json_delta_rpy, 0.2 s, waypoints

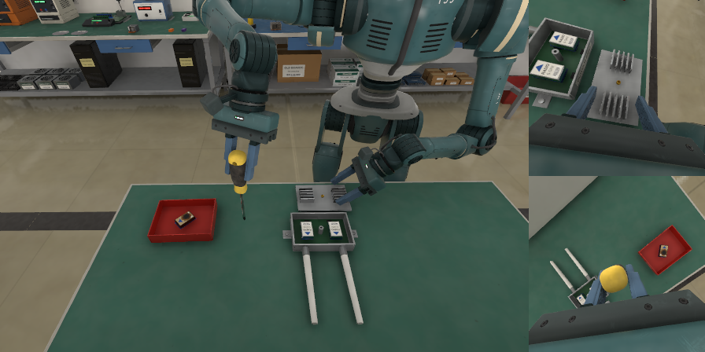R 566 -306 246, 35 -7 -93, -19 -98 1, 33. L 363 -93 37, 17 -68 -71, -97 -25 1, 70. Base. Camera 922 -157 591, -70 -19 -69, -25 97 -1

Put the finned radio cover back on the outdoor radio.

{"right": {"position": {"x": -0.1, "y": 0.1, "z": 0.2}, "grip": 0.00}, "left": {"position": {"x": 0.0, "y": 0.0, "z": -8.0}, "rotation": {"roll": 0.0, "pitch": 0.0, "yaw": 0.1}}}
